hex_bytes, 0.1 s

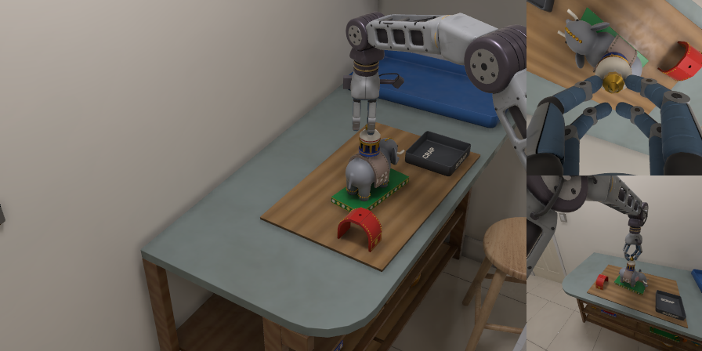R 207 903 1486, -1 100 1, -11 0 -99, 26, tips 19 -21 147, 18 21 147, -18 9 143, -18 -11 144. Base. Camera 1131, -3 58 82, 100 5 0

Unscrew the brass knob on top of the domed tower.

8027D27FF808809AA2BBF80081780980080080080080F80E8007F380E800800800
